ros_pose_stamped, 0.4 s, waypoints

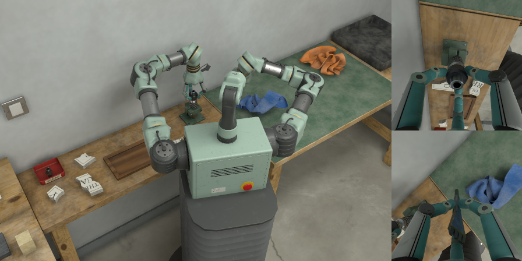R 572 -192 177, 46 3 -89, -66 -65 -37, 7, tips 0 -11 146, 10 6 146, -10 6 146. L 560 20 157, 0 0 -100, -49 -87 0, 35, tips 0 26 146, 19 -17 146, -23 -8 146. Base. Camera -965 295 1478, 69 -13 -71, -18 -98 0
right_pose: {position: {x: 0.5720, y: -0.1921, z: 0.1768}, orientation: {x: -0.884, y: 0.403, z: -0.211, w: 0.111}}
right_gripper: {position: 0.0067}
right_thumb: {thumb_x: 0.0000, thumb_y: -0.0111, thumb_z: 0.1457}
right_index: {index_x: 0.0099, index_y: 0.0057, index_z: 0.1459}
right_middle: {middle_x: -0.0099, middle_y: 0.0057, middle_z: 0.1459}
left_pose: {position: {x: 0.5598, y: 0.0196, z: 0.1570}, orientation: {x: -0.967, y: 0.255, z: 0.001, w: 0.001}}
left_gripper: {position: 0.0345}
left_thumb: {thumb_x: 0.0000, thumb_y: 0.0257, thumb_z: 0.1456}
left_index: {index_x: 0.0190, index_y: -0.0172, index_z: 0.1455}
left_middle: {middle_x: -0.0232, middle_y: -0.0079, middle_z: 0.1459}
base: {forward: 0.0000, left: 0.0000, turn_left: 0.000}

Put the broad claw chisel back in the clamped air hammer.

right_pose: {position: {x: 0.5719, y: -0.1924, z: 0.1773}, orientation: {x: -0.884, y: 0.403, z: -0.211, w: 0.112}}
right_gripper: {position: 0.0000}
right_thumb: {thumb_x: -0.0010, thumb_y: -0.0001, thumb_z: 0.1404}
right_index: {index_x: -0.0050, index_y: -0.0024, index_z: 0.1369}
right_middle: {middle_x: 0.0060, middle_y: -0.0031, middle_z: 0.1359}
left_pose: {position: {x: 0.5596, y: 0.0193, z: 0.1577}, orientation: {x: -0.964, y: 0.265, z: 0.001, w: 0.001}}
left_gripper: {position: 0.0396}
left_thumb: {thumb_x: 0.0000, thumb_y: 0.0290, thumb_z: 0.1459}
left_index: {index_x: 0.0218, index_y: -0.0190, index_z: 0.1457}
left_middle: {middle_x: -0.0259, middle_y: -0.0091, middle_z: 0.1461}
base: {forward: 0.0000, left: 0.0001, turn_left: 0.000}
